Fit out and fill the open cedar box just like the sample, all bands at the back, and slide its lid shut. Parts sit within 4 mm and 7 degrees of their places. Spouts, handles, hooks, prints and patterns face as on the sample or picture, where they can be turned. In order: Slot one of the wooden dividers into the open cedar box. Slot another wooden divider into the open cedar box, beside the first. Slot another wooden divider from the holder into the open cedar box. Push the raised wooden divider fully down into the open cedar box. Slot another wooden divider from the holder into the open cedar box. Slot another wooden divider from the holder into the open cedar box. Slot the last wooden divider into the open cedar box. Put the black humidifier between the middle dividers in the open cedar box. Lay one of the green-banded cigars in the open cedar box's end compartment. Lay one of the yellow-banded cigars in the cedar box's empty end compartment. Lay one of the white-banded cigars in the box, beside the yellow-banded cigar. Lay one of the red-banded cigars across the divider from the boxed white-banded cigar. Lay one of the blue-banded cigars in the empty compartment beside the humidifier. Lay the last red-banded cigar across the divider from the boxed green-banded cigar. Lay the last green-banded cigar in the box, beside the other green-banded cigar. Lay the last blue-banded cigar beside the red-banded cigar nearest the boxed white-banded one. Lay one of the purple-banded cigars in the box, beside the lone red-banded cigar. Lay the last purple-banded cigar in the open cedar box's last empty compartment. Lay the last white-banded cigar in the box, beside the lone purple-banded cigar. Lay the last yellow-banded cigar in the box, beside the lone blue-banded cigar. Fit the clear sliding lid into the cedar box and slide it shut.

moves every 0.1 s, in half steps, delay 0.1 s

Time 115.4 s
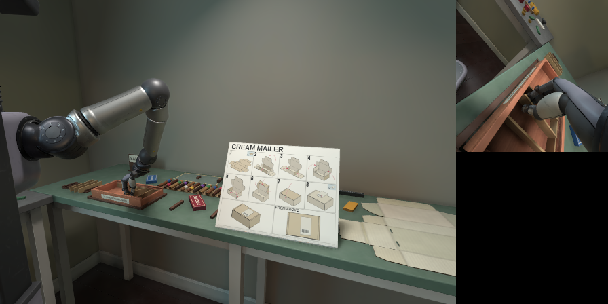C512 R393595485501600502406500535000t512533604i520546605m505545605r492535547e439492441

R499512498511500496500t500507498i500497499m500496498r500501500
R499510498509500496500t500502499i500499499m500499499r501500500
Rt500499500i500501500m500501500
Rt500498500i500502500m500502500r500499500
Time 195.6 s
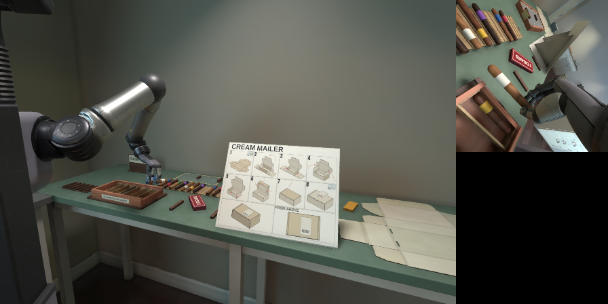C512 R416579484494598482593499464011t512528605i520552605m506552605r492536548e432487455

R439512486
R467506493
R486502497
R495500498
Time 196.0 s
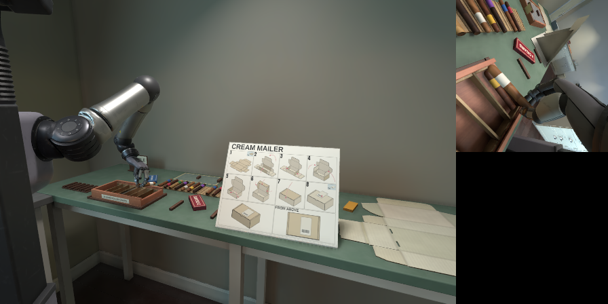C512 R406581481493598480594499465011t512528605i520552605m506552605r492536548e425487460

hold
hold
R498512501494502502500
R499526503489502504500
R501538502
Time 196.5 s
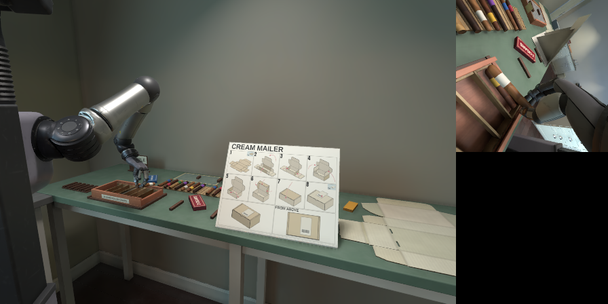C512 R406582481492597478593500464011t512528605i520552605m506552605r492536548e425488461

R500540500494502502500
R499538498
R497534499t500505498i500497499m500497499
R497524499500500500500t500502500i500499500m500499500
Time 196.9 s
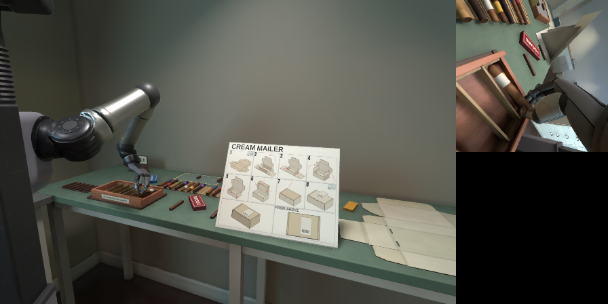C512 R406590482490596475593500463011t512527604i520552605m506552605r492536548e424493465

R497514499t500499500i500501500m500501500
R499506498t500498500i500503500m500502500
Rt500497500i500504500m500504500
Rt500496500i500504500m500504500
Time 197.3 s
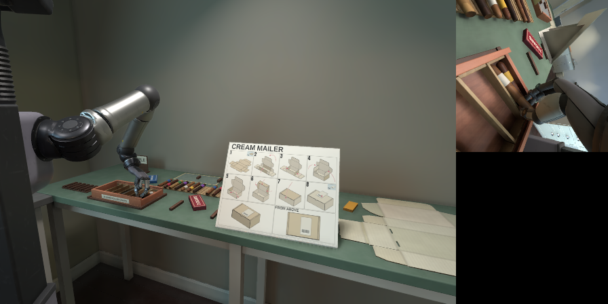C512 R406592482490596475593500463015t512526605i520553605m506553606r492536548e423494466

Rr500499502
Ri500501500r500499504
Rr500499505
R497496499r500499504
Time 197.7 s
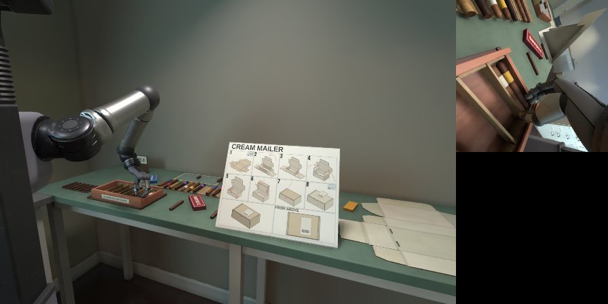C512 R406592482490596475593500463022t512522605i520557605m506557606r492535552e423495466

R497492499r500499503
R497478499
R499462498r500500502
R520452503502500499500r500500501
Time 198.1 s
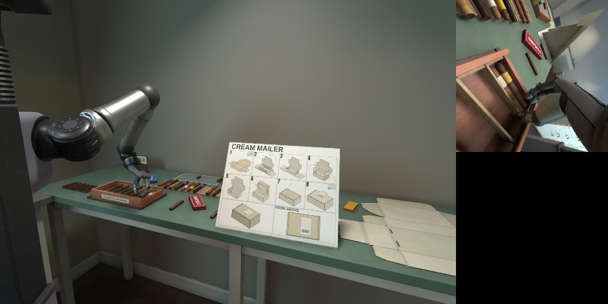C512 R406590482490596475593500463022t512522605i520557605m506557606r492534555e424494465

R554452512506500498500
R589462520507500497500
R614478525511500496500
R628490527513500495500
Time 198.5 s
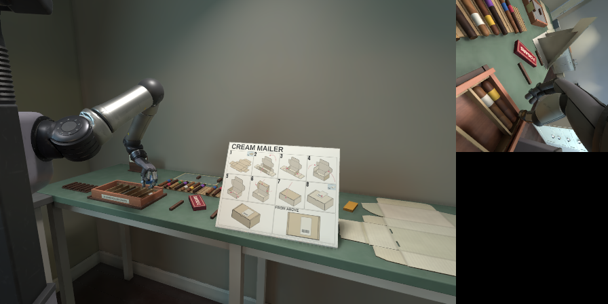C512 R418582485491597479593500463022t512522605i520557605m506557606r492534555e432490457

R633496529512500493500
R633498529512498493500
R633498529512498493500
R635498528515498494500
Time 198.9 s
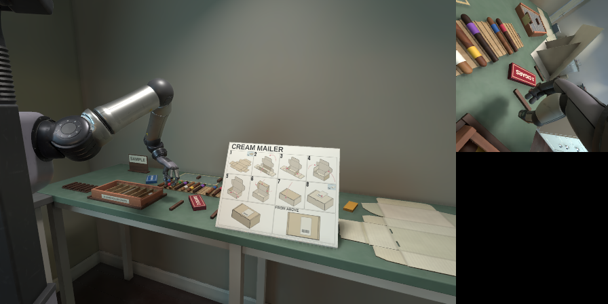C512 R438582490494599485593500464022t512522605i520557605m506557606r492534555e439491452

R635498530514500492500
R635498530514500492500
R635500530514500492500
R630508528513498495500
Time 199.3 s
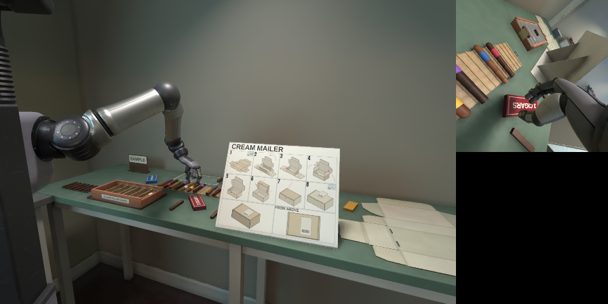C512 R461582495497600493593500464022t512522605i520557605m506557606r492534555e446494446

R621526527511498496500
R600540522509498495500
R573544517507500495500
R542536510
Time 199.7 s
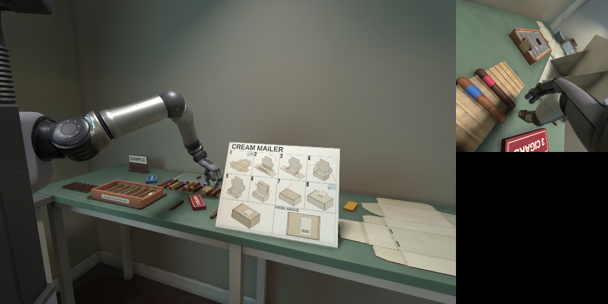C512 R481587500499600498593501465022t512522605i520557605m506557606r492534555e450500445

R521520505
hold
hold
hold
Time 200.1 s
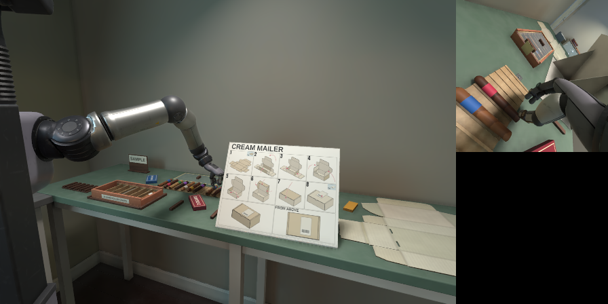C512 R485591501500600500593500464022t512522605i520557605m506557606r492534555e450504447

R484510504
R475524507500498500500
R475534507
R482536504t501505500i500495500m500495500
R492528501t501506500i500494500m500494500
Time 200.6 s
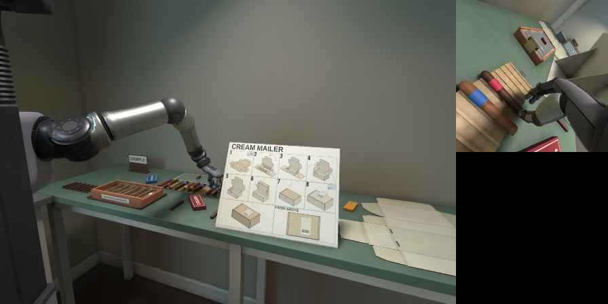C512 R482595502500600500594500465022t512522605i520556606m506557606r492534555e448506450

R496518500t500506500i500494500m500494500
Rt500505500i500494500m500494500
Rt500502499i500498499m500498499
Rt501506498i499497499m499497498r500500499
